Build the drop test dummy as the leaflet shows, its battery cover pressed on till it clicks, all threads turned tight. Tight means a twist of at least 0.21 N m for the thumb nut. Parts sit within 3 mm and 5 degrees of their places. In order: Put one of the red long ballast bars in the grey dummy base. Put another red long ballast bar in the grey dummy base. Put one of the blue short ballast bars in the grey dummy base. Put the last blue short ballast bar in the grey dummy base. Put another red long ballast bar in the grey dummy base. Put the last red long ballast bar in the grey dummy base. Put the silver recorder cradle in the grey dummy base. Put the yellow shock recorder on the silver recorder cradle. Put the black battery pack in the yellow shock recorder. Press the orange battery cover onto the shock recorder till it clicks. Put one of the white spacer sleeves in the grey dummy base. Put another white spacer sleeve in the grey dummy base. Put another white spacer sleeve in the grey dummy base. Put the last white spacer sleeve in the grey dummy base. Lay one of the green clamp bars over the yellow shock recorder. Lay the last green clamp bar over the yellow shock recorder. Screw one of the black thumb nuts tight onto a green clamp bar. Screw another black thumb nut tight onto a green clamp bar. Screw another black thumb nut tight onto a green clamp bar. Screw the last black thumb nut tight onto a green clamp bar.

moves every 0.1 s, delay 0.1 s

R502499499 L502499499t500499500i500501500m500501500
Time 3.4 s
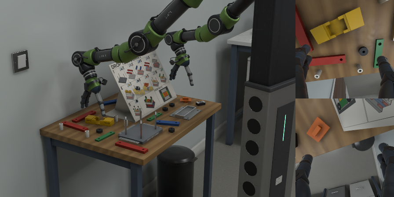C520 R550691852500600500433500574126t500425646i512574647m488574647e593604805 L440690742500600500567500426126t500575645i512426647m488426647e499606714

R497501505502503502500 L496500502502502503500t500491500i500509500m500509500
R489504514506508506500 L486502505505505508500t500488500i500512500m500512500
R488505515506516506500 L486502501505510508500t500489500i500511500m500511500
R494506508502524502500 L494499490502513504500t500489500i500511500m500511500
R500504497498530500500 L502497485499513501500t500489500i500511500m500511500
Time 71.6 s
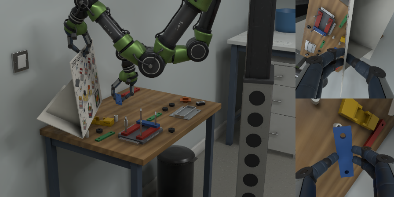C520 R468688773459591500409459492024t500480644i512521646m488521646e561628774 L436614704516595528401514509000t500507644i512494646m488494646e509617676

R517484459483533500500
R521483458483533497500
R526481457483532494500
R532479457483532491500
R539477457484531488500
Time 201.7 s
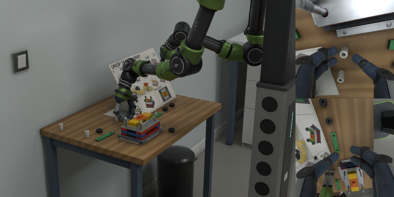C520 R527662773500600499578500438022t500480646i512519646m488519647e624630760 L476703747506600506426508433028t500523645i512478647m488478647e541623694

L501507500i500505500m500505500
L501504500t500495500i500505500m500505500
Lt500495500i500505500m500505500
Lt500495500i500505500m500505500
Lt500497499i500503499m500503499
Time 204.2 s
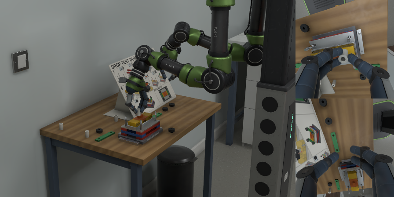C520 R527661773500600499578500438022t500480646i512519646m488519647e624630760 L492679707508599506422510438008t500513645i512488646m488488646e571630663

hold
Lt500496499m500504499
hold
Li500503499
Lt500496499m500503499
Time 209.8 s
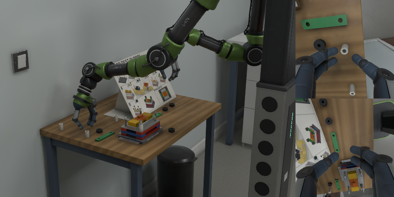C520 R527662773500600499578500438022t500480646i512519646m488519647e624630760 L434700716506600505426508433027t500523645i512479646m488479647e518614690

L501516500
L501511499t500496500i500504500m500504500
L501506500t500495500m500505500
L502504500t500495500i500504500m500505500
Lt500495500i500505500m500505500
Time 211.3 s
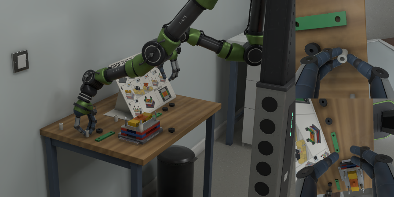C520 R527662773500600499578500438022t500480646i512519646m488519647e624630760 L434707716506600506426508433006t500511644i512487646m488488646e513611692

Li500507498m500507498
Lt500494497i500506498m500506498
Lt500494498m500505498
hold
L501493500t500495498i500506498m500505498
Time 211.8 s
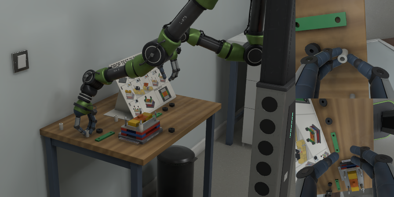C520 R527662773500600499578500438022t500480646i512519646m488519647e624630760 L434707716506600506426508433007t500511644i512487646m488488646e514611692

L502483499500499500500
L506469494500496500500i500505498m500504499
L515455486500492500500
L526447482500486500500
L541447486501479500500
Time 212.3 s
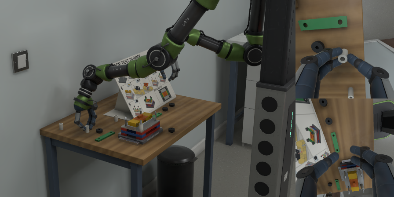C520 R527662773500600499578500438022t500480646i512519646m488519647e624630760 L435699715505600506429508430007t500512644i512487646m488488646e520615689

L552453496501473499500
L562464510502469499500
L567473518502469498500
L572481516501472499500
L571487510501478499500
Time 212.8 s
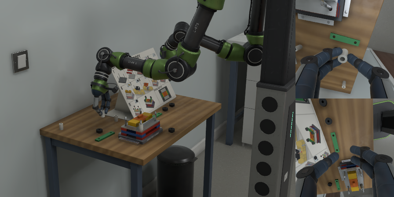C520 R527662773500600499578500438022t500480646i512519646m488519647e624630760 L455681714502599510458510410007t500512644i512487646m488488646e537624683

L562494504500486499500
L546500501501492498500
L527502500
L512502500500498499500
hold
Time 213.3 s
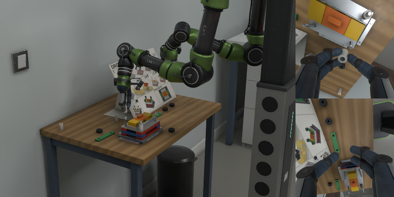C520 R527661773500600499578500438022t500480646i512519646m488519647e624630760 L478679717501599511478511403007t500512644i512487646m488488646e551628677

hold
hold
L500503493
L499506487501501501500
L498507486
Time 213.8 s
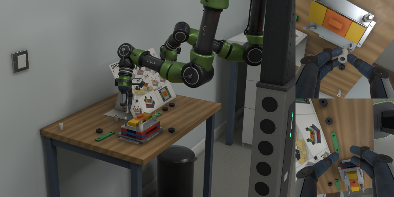C520 R527662773500600499578500438022t500480646i512519646m488519647e624630760 L479679717501599511479511403007t500512644i512487646m488488646e552628677

L499506491
L500505497
L501505500
L501505500
L501506500
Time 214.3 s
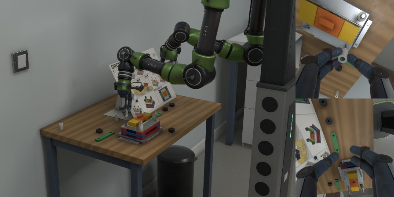C520 R527662773500600499578500438022t500480646i512519646m488519647e624630760 L478682713500599512478511403007t500512644i512487646m488488646e553629675

L501512500
L501519500
L501524500
L501525500
L501521500m500506497
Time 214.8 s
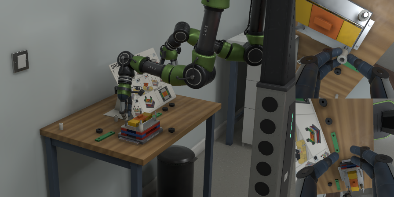C520 R527661773500600499578500438022t500480646i512519646m488519647e624630760 L478688713500599512478511403007t500511644i512487646m488488646e553629675

L501513500t500496499i500504499m500504498
Lt500499500i500501500m500501500
L501500500t500501500i500499500m500499501
Lt500502500i500498500m500497501
Lt500503500i500497500m500496500
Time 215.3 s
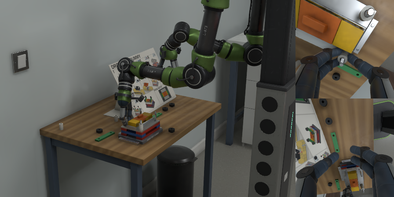C520 R527662773500600499578500438022t500480646i512519646m488519647e624630760 L478694713500599512478511403009t500513645i512486646m488488646e553629675

Lt500503500i500496500
Li500497500
Lt500503500m500497500
Lt500503501m500497500
L501494499t500503501
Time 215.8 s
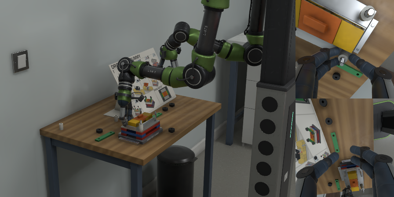C520 R527662773500600499578500438022t500480646i512519646m488519647e624630760 L478693713500599512478511403018t500517645i512482646m488483646e553629675

L501484499i500499500
L498475490500497500500
L493470474500492500500
L488476454499488499500t500504500i500497500m500497500
L484487439499486499500
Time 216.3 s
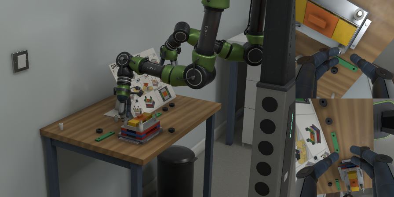C520 R527662773500600499578500438022t500480646i512519646m488519647e624630760 L477686709500599512483512402022t500519645i512480647m488481647e554629675

L480500430499487499500
L476508428499489499500t500501500
L471511430498492500500
L465511432
L461512434497497501500
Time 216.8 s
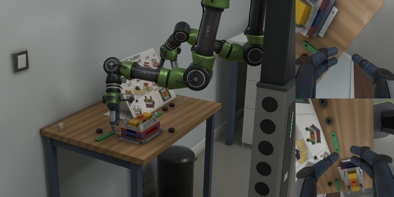C520 R527662773500600499578500438022t500480646i512519646m488519647e624630760 L467686681500599511499511401028t500523645i512479646m488479647e552629671

L459513435497498501500
L460514435497496501500
L462514434498494501500
L464513433498492501500
L465510431499489500500
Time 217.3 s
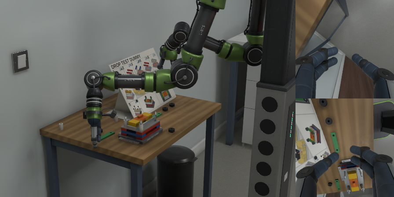C520 R527662773500600499578500438022t500480646i512519646m488519647e624630760 L450692654499600509505509400028t500523645i512479646m488479647e538626668

L469505437499488500500
L474500447500489500500
L482498464499493500500
L490497480
L497498493
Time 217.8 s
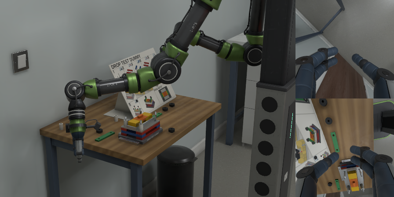C520 R527662773500600499578500438022t500480646i512519646m488519647e624630760 L438694631499600508518508402028t500523645i512479646m488479647e520618659

hold
hold
hold
hold
hold
hold
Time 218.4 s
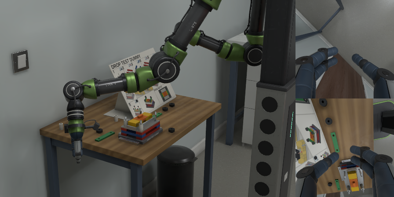C520 R527662773500600499578500438022t500480646i512519646m488519647e624630760 L438694630498600507519508402028t500523645i512479646m488479647e519617659

L501499501
hold
L501499501
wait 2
B501500497
B505501486
B510502471
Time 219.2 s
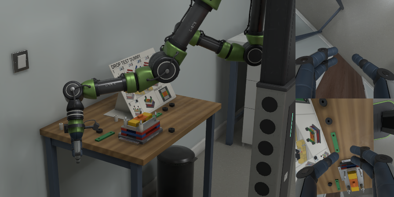C520 R527662773500600499578500438022t500480646i512519646m488519647e624630761 L437694631498600507518508402028t500523645i512479646m488479647e518617659

B515503457
B519504445
L499499502500499500500 B522504435
L500499501 B525504428
B526504425
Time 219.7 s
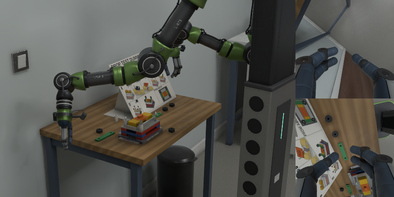C520 R532662789500600500567500426022t500480646i512519646m488519647e626630761 L420694664500600508502508400028t500523645i512479646m488479647e504617678

B525505425
B523504429
B521504437
B518503447
R502499499 B514503460
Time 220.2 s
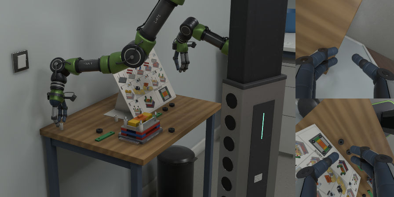C520 R545662813500600499546500411022t500480646i512519646m488519647e629630761 L405694720502600508477508403028t500523645i512479646m488479647e490617712

B509502475
B503501489
hold
hold
hold
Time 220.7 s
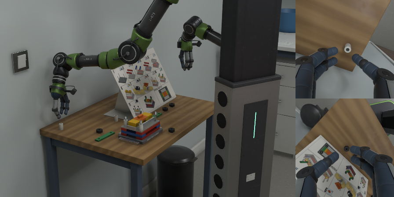C520 R551662819500600499538500408022t500480646i512519646m488519647e630630760 L403694738502600507469508405028t500523645i512479646m488479647e488617723

hold
hold
hold
hold
hold
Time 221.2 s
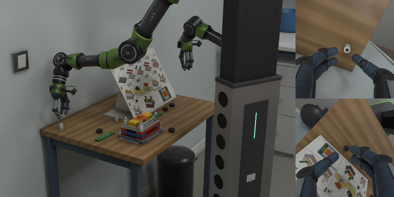C520 R551662819499600499538500408022t500480646i512519646m488519647e630630761 L403694738502600508469508405028t500523645i512479646m488479647e487617723

L502499498
L500506498
L498514497
L497520496
L498522496
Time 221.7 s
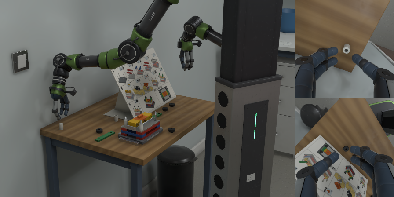C520 R551661819499600500538500408022t500480646i512519646m488519647e630630761 L403696738502600508469508405028t500523645i512479646m488479647e486616723

L500521497
L501519499
L502515499
L501511500t500496500i500504500m500504500
L501506500t500495500m500505500
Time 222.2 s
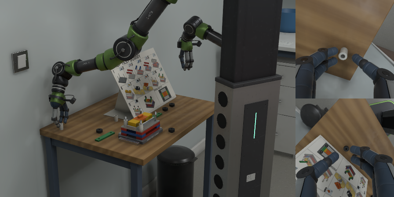C520 R551662819499600500538500408022t500480646i512519646m488519647e630630761 L402705737502600508469508405028t500523645i512479646m488479647e482613724

L501504500t500495500i500504500m500505500
Lt500495500i500505500m500505500
Lt500495500m500505500
Li500504500
Lt500494498i500504499m500505499
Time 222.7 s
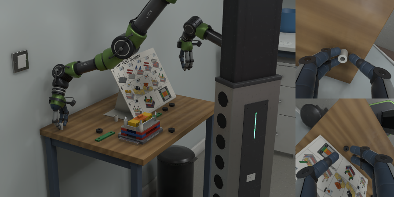C520 R551662819499600500538500408022t500480646i512519646m488519647e630630761 L402707737502600508469508405014t500516645i512485646m488485647e480612725

Lt500499500i500502500m500501500
Lt500497499i500502499m500502499
Lt500494498i500504499m500505498
L502497499
L503489499t500495498
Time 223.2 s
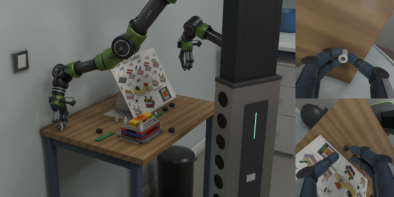C520 R551662819499600500538500408022t500480646i512519646m488519647e630630761 L402707737502600508469508405009t500513645i512487646m488488646e480612725

L506479499t500496499m500504499
L519468498t500497499i500503499
L535460498500501500500i500502499m500503499
L549455498500502500500t500498499m500502499
L556452499500503500500i500501499
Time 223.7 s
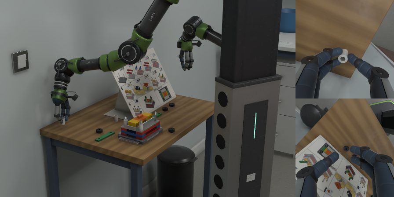C520 R551662819500600500538500408022t500480646i512519646m488519647e630630761 L406699736502600508469508405008t500513645i512487646m488488646e490619722

L559452500500503499500t500499500
L560454501500503499500t500497499
L562457504501504499500t500495498i500503499m500504499
L564460507501506499500
L566466511500508499500
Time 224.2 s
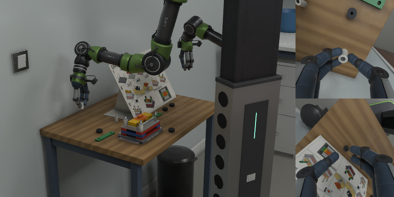C520 R551662819499600500538500408022t500480646i512519646m488519647e630630761 L429680737502600508465508407009t500513645i512487646m488488646e514628716

L568473515500510499500i500504499
L569485520500512499500
L570496523500514499500
L570507524500516499500
L570513521501517499500
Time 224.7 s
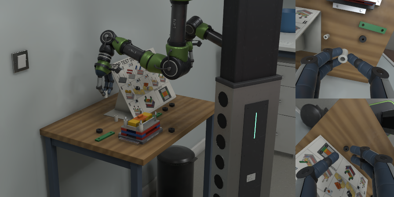C520 R551662819499600500538500408022t500480646i512519646m488519647e630630761 L457670743503600507452508413008t500512645i512487646m488488646e534630707

L571514513501517499500t500497499i500503499
L572511502501515499500
L570505486501511499500
L566498471501505499500i500502499
L559497458501498499500t500497499m500503499
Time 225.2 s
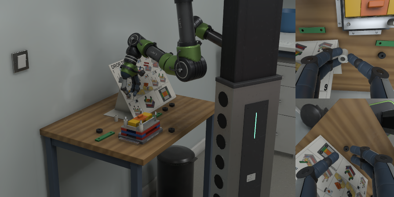C520 R551662819499600500538500408022t500480646i512519646m488519647e630630761 L486674748504600506434508425008t500513645i512487646m488488646e547627689

L552500450501493498500
L542510457501492498500
L531518470
L519517484
L509511493
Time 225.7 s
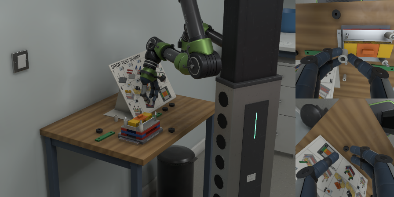C520 R551661819499600500538500408022t500480646i512519646m488519647e629630761 L506676731505600508439510421008t500513645i512487646m488488646e556616666

hold
hold
hold
hold
L505502497501500502500
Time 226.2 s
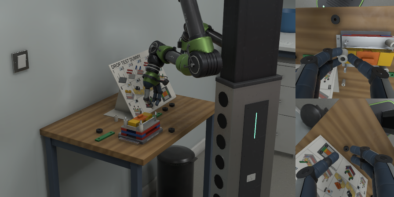C520 R551662819499600500538500408022t500480646i512519646m488519647e629630761 L508679730506600508439510421008t500513645i512487646m488488646e556615663

L509505495501500503500
L509506494500500503500
L506506496
L502505498
L501505500
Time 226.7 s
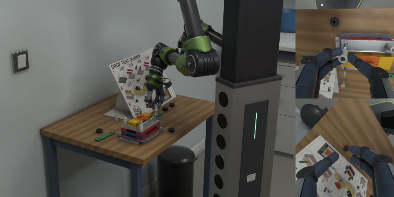C520 R551661819499600500538500408022t500480646i512519646m488519647e630630761 L511681728503600508439508421008t500513645i512487646m488488646e554613659

L501505500
L501507500
L501513500
L500519500
L500524500
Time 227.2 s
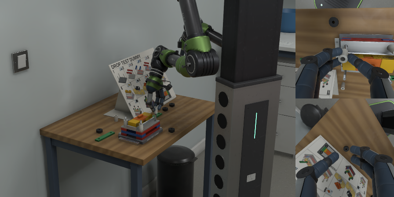C520 R551662819499600500538500408022t500480646i512519646m488519647e630630761 L511685728503600508439508421008t500513645i512487646m488488646e553613659

L500525500
L501520500
L501513500t500498499i500502500
Lt500499500i500501500m500501500
Lt500501500i500499500m500499500
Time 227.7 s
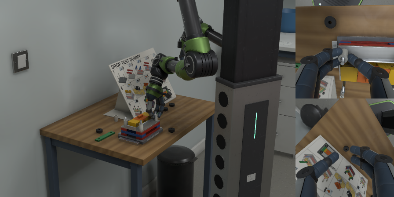C520 R551661819499600500538500408022t500480646i512519646m488519647e630630761 L511693728503600508439508421009t500513645i512487646m488488646e552615661

Lt500502500i500498500m500498500
Lt500503500i500496500m500496500
Lt500504500i500495500m500495500
Lt500504500i500497500
Lm500497500
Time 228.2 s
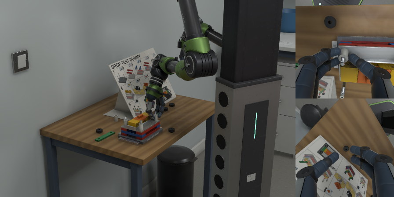C520 R551662819499600500538500408022t500480646i512519646m488519647e630630761 L511693728503600508439508421017t500517645i512483646m488484647e552615661

Lt500502500i500499500
L500494499
L501485499
L499472504501504500500
L495460514501513501500
L488452525502522501500t500503500i500497500m500497500
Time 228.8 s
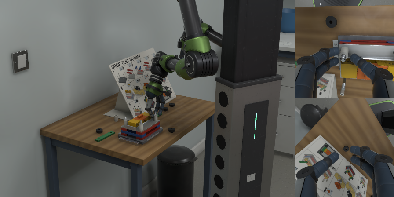C520 R551662819499600500538500408022t500480646i512519646m488519647e629630761 L511689729503600509439509422021t500520645i512482646m488482647e553614660

L481449535502528501500
L471451540502530501500m500497500
L461457542503531501500
L450468538504531501500
L441483532504531501500
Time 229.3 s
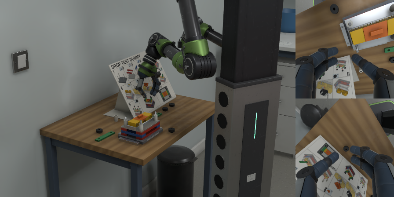C520 R551661819499600500538500408022t500480646i512519646m488519647e630630761 L502670742506599510415510449027t500522645i512479646m488479647e552619668

L436500524504530501500
L434516516504528501500
L436531509505526502500
L440542504505524502500
L450551506505524502500
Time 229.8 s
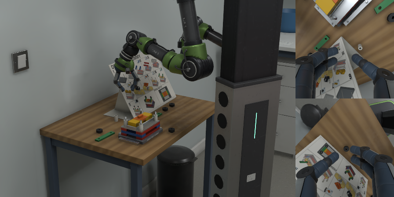C520 R551662819499600500538500408022t500480646i512519646m488519647e630630761 L476670753511599512401512489027t500522645i512479646m488478647e552626691

L462558512505525503500
L479553519505524503500
L497540525504521503500
L507523523503514502500
L510511515502508502500
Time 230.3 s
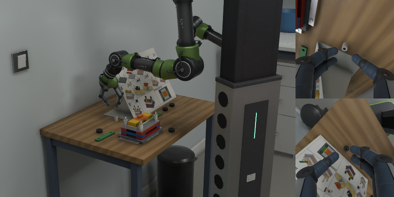C520 R551662819499600500538500408022t500480646i512519646m488519647e630630761 L461690759513598514403509524027t500522645i512479646m488478647e544629701

hold
L504501501501501500500
hold
hold
L500508500
